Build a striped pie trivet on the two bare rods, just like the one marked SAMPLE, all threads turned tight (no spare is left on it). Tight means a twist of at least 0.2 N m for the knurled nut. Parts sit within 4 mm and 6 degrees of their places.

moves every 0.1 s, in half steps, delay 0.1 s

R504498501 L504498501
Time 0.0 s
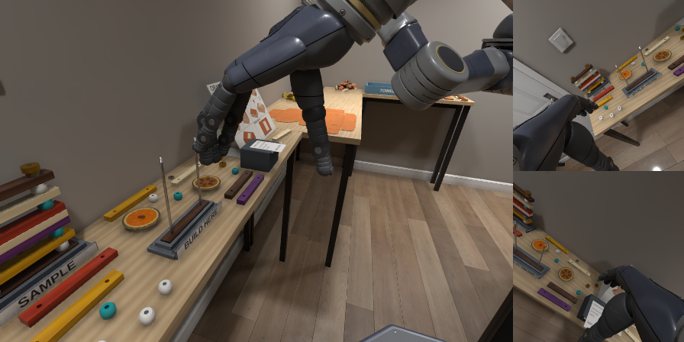C526 R515513429500600500406500535096t515488623i521606624m504606625r487607622l472604602e576511377 L501525317500600499594500465096t515512623i521394624m504394625r487393622l472396602e559522257

hold
Li501500500r500511501l500502501
R502500502 L502498502i502500500m501500500r500542494l502524507
Li502500500m502500500r502563467l506554496
Lr503551448l507561468
Lr502523457l505539455
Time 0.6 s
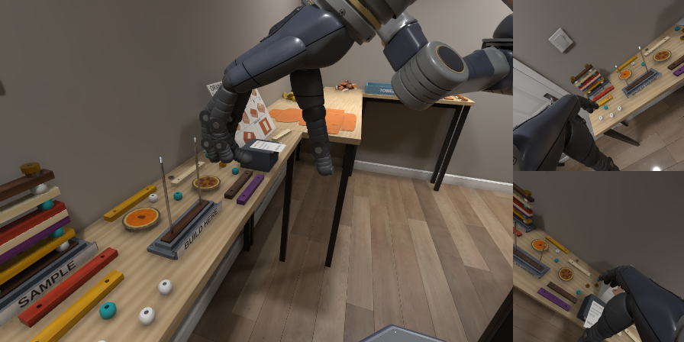C526 R515513429500600500406500535096t515488623i521606624m504606625r487607622l472604602e576511377 L501525317500600499594500465096t515512623i523394624m506394625r489457591l477450597e559522257

Ll501510465
Ll500499484
Lt500499500i501502501m500501500r500499495
R497508505498502502500 L498504500t500491501i501512501m500509500l501500497
R488524512499506504500 L490512498502496500500t500489501i500514501m500512500
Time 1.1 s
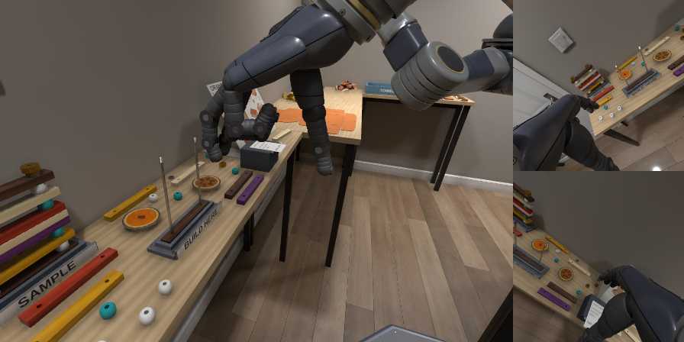C526 R514513430500600500406500535096t515488623i521606624m504606625r487607622l472604602e576511377 L500525316500600499594500465096t515510624i524399626m506396625r490460567l479461561e559522257

R475548520500512510500 L477528495504492499500t500485501i500512500m500512500r500500499
R459568526498516516500 L462544492506490499500t500488500i500510499m500512500
R452580528501518522500 L452554489510488497500t500487500i500511500m500512500
R447584526506518529500e519576493 L446558488510486497500t500486500i500512500m500512500
R450580520509514533500 L446560488510484499500t500487500i500512500m500512500
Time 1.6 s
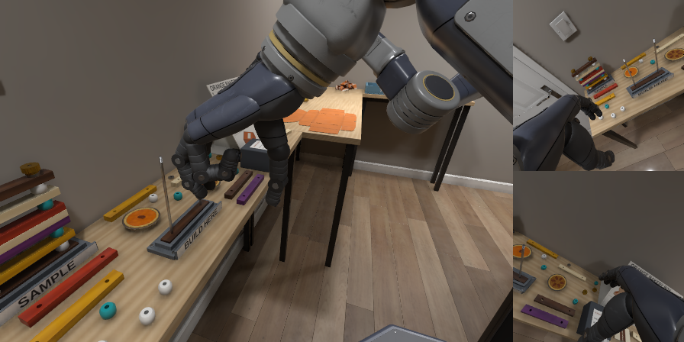C526 R502532436483599502414484548096t515488623i521606624m504606625r487607622l472604602e579527377 L489538314503600506597499474055t515488624i524419625m506417625r490460566l479461560e559531259

R456570517513510534500 L448560488510484500500t500490500i500506500m500512500e500528512
R462562514516506536500 L448558488510484500500t500498500i500505500m500505500
R465554511518504536500 L448558488508484501500t500498500i500503500m500504500
R467548509517502534500 L446560490508484499500t500501500i500501500m500501500
R469542507519500533500 L446560490510486500500t501488498i499505499m500507498r500500498l500500498
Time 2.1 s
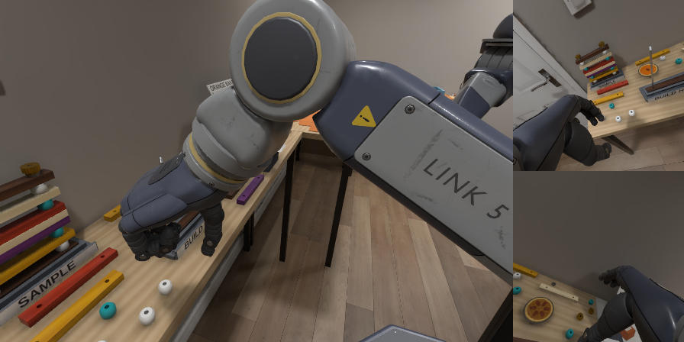C526 R489548440454587517427452548096t515488623i521606624m504606625r487607622l472604602e589549377 L473554311502599516599499489037t515480624i524428625m506427625r490460566l479461560e559538263

R471536508519498533500 L446560488510486500500t500498500i500501500m501501500r500500499l500500499
R473530510519496533500 L447560486510484500500t500489498i500506499m500505499r500500499l500500499
R474526514519494533500 L448560488510484502500t499504501i500499501m500498501r500500501l500500501e487514522
R472522516519490533500 L448560488510484502500
R475514524517488530500 L450554489509486503500
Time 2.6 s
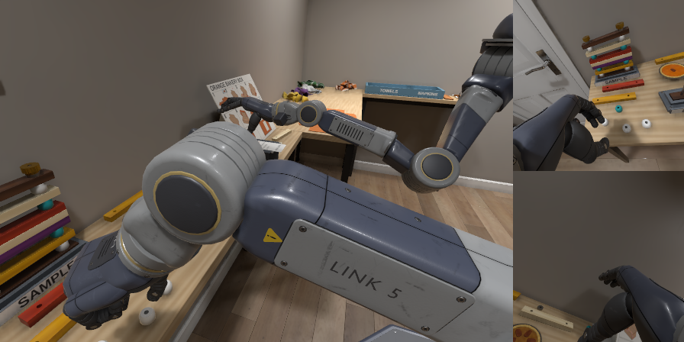C526 R480556443429565528444424533096t515488623i521606624m504606625r487607622l472604602e598564387 L458571308500597526600500503030t515476624i523430626m506430625r490460566l478461559e556544269

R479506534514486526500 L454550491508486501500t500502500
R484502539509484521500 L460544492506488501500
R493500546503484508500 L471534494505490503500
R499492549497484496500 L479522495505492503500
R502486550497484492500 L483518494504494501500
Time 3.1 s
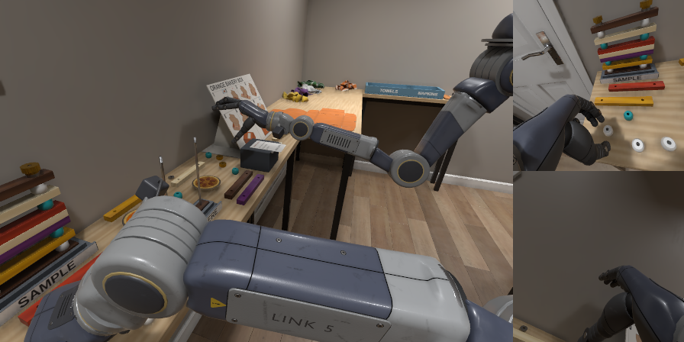C526 R475556454419554521450416521096t515488623i521606624m504606625r487607622l472604602e602573417 L447583306496595532599500513033t515478624i523429626m506429625r490460566l478461560e552545276

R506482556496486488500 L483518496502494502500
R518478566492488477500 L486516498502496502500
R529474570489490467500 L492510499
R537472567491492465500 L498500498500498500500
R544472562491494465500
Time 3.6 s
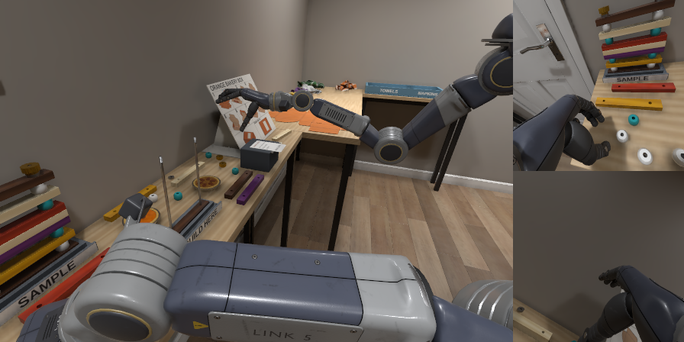C526 R480552470432573509430432521096t515488623i521606624m504606625r487607622l472604602e602565443 L443587305495594533599500516033t515478624i523429626m506429625r490460566l478461560e550545279

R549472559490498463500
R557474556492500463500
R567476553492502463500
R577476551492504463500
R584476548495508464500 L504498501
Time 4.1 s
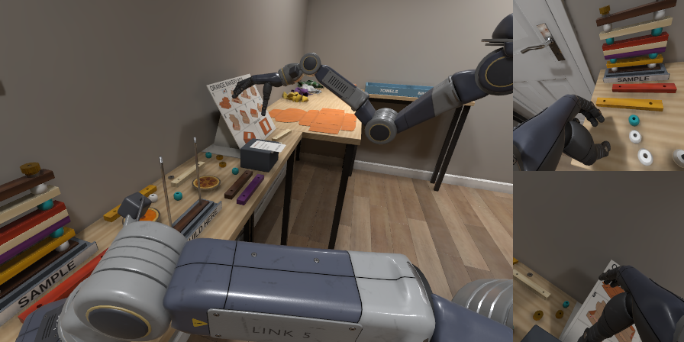C526 R498546485460592503411461525096t515488623i521606624m504606625r487607622l472604602e600554456 L443586305495594533599500516033t515478624i523429626m506429625r490460566l478461560e550545279

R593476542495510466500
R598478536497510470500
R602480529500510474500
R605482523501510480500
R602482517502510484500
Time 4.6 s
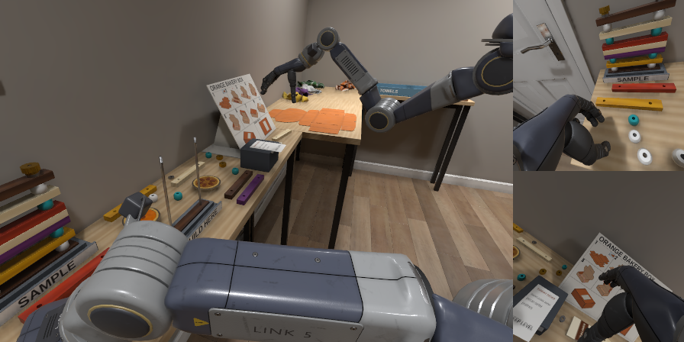C526 R525540494485599504408484535096t515488623i521606624m504606625r487607622l472604602e606550464 L444586305495594533599500516033t515478624i523429626m506429625r490460566l478461560e550545279

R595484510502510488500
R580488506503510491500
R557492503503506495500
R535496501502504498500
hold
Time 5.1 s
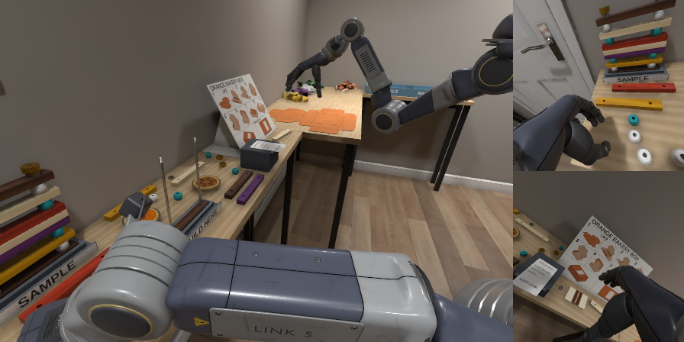C526 R543537496492599507410489541096t515488623i521606624m504606625r487607622l472604602e612552466 L444586305495594533599500516033t515478624i523429626m506429625r490460566l478461560e550545279

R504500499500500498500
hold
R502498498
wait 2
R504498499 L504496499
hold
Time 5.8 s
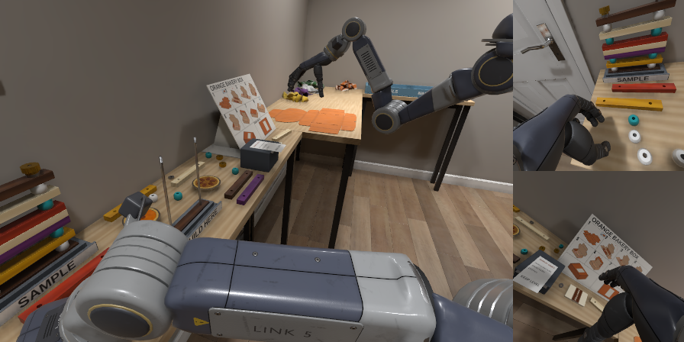C526 R544537496493599507409490541096t515488623i521606624m504606625r487607622l472604602e612552466 L444586305495594533599500516033t515478624i523429626m506429625r490460566l478461560e550545278

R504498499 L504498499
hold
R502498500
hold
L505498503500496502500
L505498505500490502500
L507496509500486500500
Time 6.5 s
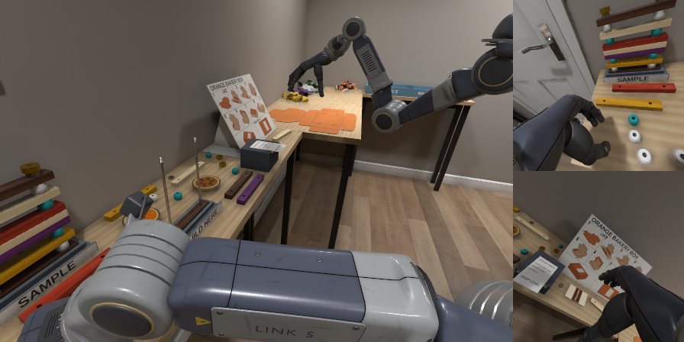C526 R544537496493599507409490541096t515488623i521606624m504606625r487607622l472604602e612552466 L444586305493594533598500518033t515478624i523429626m506429625r490460566l478461560e551546278

L508496511500482500500
L508498513500480500500e502502500
L508498515500476500500e500500502
L509498517500472500500
L511498521500470500500
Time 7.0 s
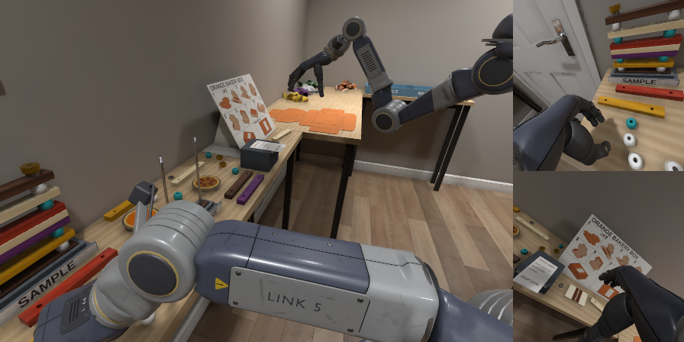C526 R544537496493599507409490541096t515488623i521606624m504606625r487607622l472604602e612552466 L445586309487594531593500537033t515478624i523429626m506429625r490460566l478461560e552547278

L512498523500468500500
L512498525500466500500
L512498523500466500500
L511498519500466500500
L509498519500470500500
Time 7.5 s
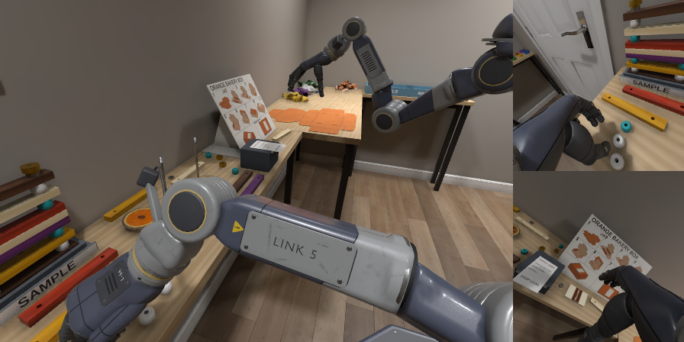C526 R544537496493599507409490541096t515488623i521606624m504606625r487607622l472604602e612552466 L447586314478594526577501563033t515478624i523429626m506429625r490460566l478461560e550550284

L509498517500476500500e483492521
L508498513500478500500
L508498511500480500500
L506498511500486498500
L503498506500490500500
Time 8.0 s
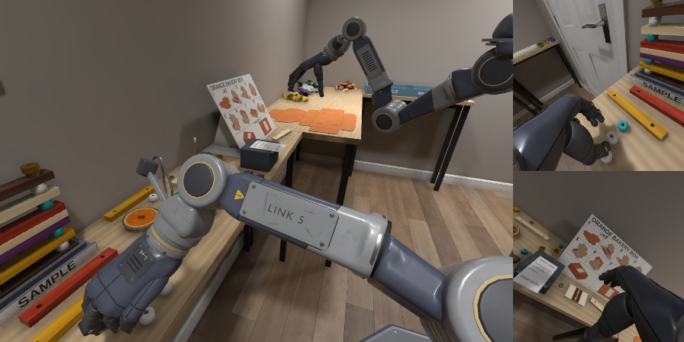C526 R544537496493599507409490541096t515488623i521606624m504606625r487607622l472604602e612552466 L449586318473594521562501579033t515478624i523429626m506429625r490460566l478461560e547549289

L503498504500494500500
hold
hold
hold
hold
L502506500500496500500
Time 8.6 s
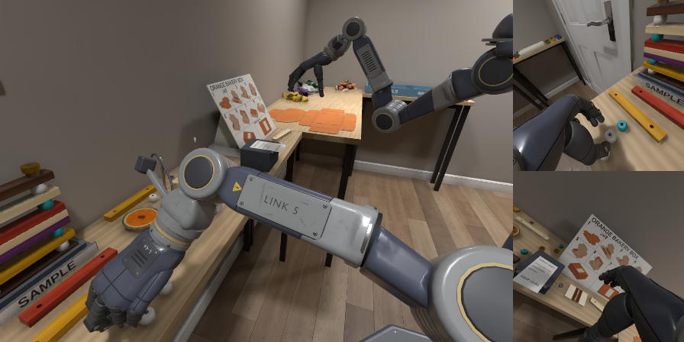C526 R544537496493599507409490541096t515488623i521606624m504606625r487607622l472604602e612552466 L449586319472594519559500581033t515478624i523429626m506429625r490460566l478461560e547548290

L500516502500492500500
L497524505500488500500
L495526505500488500500
L495526505
L494526503
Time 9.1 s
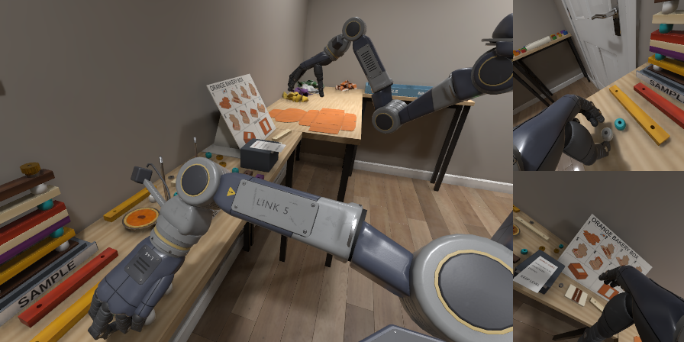C526 R544537496493599507409490541096t515488623i521606624m504606625r487607622l472604602e612552466 L447592320471594517552500586033t515478624i523429626m506429625r490460566l478461560e545549294

L496520503
L498512500
L500504500500498500500
hold
hold
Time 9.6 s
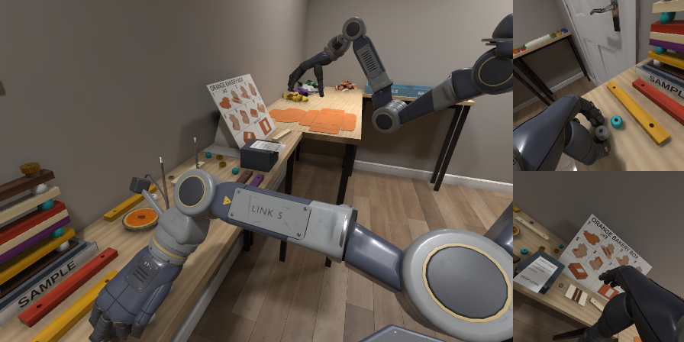C526 R544537496493599507409490541096t515488623i521606624m504606625r487607622l472604602e612552466 L446595320471594517551500586033t515478624i523429626m506429625r490460566l478461560e545549296

hold
Lt500492500i500507499m500508500
Lt500489500m500510500
Lt500495500m500505500
Lt500496500i500504500m500504500
Lt500497499i500501500m500502499
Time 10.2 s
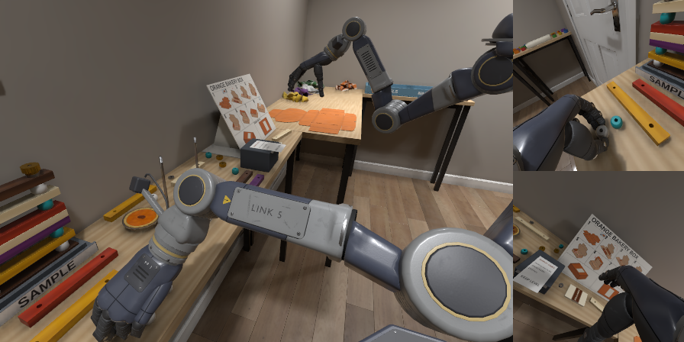C526 R544537496493599507409490541096t515488623i521606624m504606625r487607622l472604602e612552466 L446595320471594517551500586019t515471625i523436625m506436626r490460566l478461560e545549296

Lt501488497i500504499m500506498r500500498l501500498
Lt502480493i499508497m500509496r500500497
Lt502478492i499510497m500511495l501500497
L502492500500504502500i498511496m499512495r500500497
L502480500500508502500i498511497m499512495r500500497l501500497
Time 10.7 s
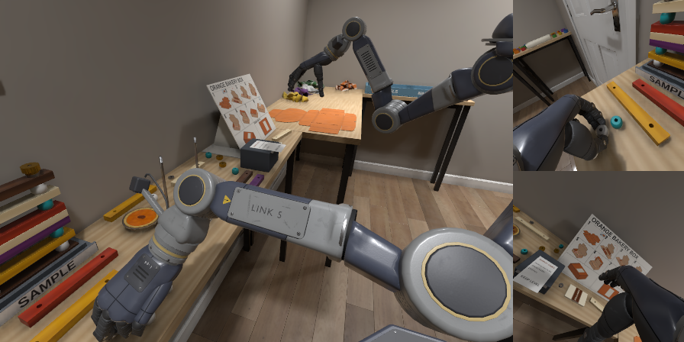C526 R544537496493599507409490541096t515488623i521606624m504606625r487607622l472604602e612552466 L446595320471594517552501585015t515467624i524437625m506438625r490460563l479461557e545549296

L504462497500516500500r500500497
L503442495502526500500r500500497l500500498e501484465
L503426495502534500500r500499497l500500498
L506420497500536500500
L510420499500536500500r500499498l500499498
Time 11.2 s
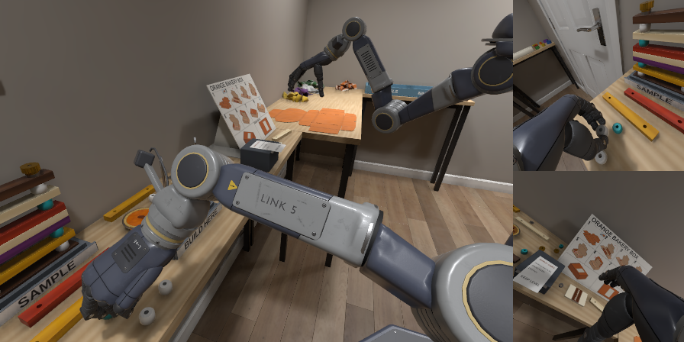C526 R544537496493599507409490541096t515488623i521606624m504606625r487607622l472604602e612552466 L447579320476594524571500570015t515467624i523437625m506438625r490459559l479461553e546546287

L514420498500536500500
L522424499500536500500e505476465
L532426499500538500500r500499499l500499499e508478462
L540432500502538500500e513484464
L549436501502536500500
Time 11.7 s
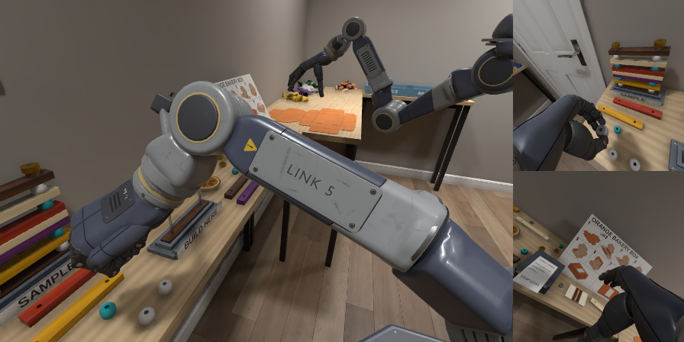C526 R544537496493599507409490541096t515488623i521606624m504606625r487607622l472604602e612552466 L454559320486594531591500541015t515467624i523437625m506438625r490458557l478459551e549541277

L551438502500536500500t501480493r499499499l500499499
L553440504500536500500
L553442504500538500500
L555444506500538500500
L555446506502534500500e507480479
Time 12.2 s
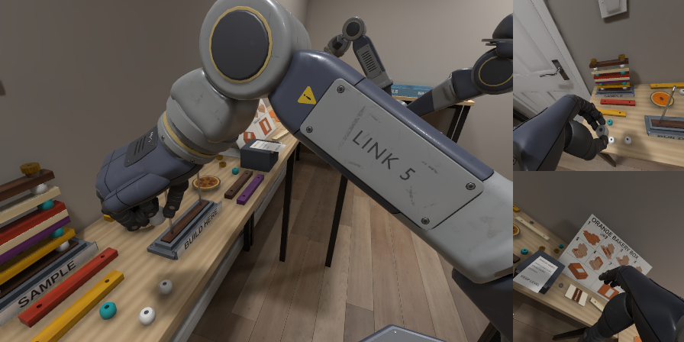C526 R544537496493599507409490541096t515488623i521606624m504606625r487607622l472604602e612552466 L469543322497594533600501508015t515468624i523437625m506438625r490458556l478458551e553538270

L552450506502532500500
L541460504500526500500
L529474502500518498500
L516486502500510498500
hold
